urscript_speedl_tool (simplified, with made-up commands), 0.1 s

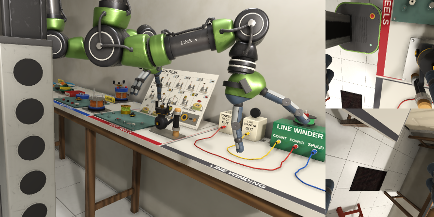R 250 154 539, 52 82 -24, 81 -56 -14, 126, tips 0 -75 146, 12 74 147, -12 74 147. L -53 164 1035, -14 98 -15, 68 21 71, 126, tips 0 75 145, 12 -74 147, -12 -73 147. Base. Camera 338, 1 21 98, 100 -7 0

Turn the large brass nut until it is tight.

right: speedl(in_tool([0.000, 0.000, 0.000, 0.00, 0.00, 0.00]), a=5)
right: rq_move(0)
right: set_thumb([0.000, 0.000, 0.000])
right: set_index([0.000, 0.000, 0.000])
right: set_middle([0.000, 0.000, 0.000])
left: speedl(in_tool([0.003, 0.017, 0.059, 0.00, 0.00, 0.00]), a=5)
left: rq_move(0)
left: set_thumb([0.000, 0.000, 0.000])
left: set_index([0.000, 0.000, 0.000])
left: set_middle([0.000, 0.000, 0.000])
set_base([0.000, 0.000, 0.00])
